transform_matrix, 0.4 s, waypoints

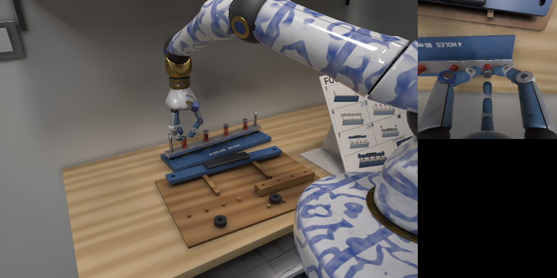R 667 153 92, 1 0 -100, 46 89 1, 29, tips 0 -23 146, 19 11 146, -19 11 146. Base. Camera -121 462 488, 80 -40 -44, -46 -89 -4
matrix: -0.887 0.462 0.006 0.667 0.462 0.887 0.004 0.153 -0.004 0.006 -1.000 0.092; gripper: 0.029; thumb: 0.000 -0.023 0.146; index: 0.019 0.011 0.146; middle: -0.019 0.011 0.146
base: 0.000 0.000 0.000

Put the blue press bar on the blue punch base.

matrix: -0.601 0.799 0.007 0.618 0.799 0.601 0.003 0.124 -0.002 0.008 -1.000 0.106; gripper: 0.061; thumb: 0.000 -0.039 0.147; index: 0.034 0.020 0.147; middle: -0.034 0.019 0.147
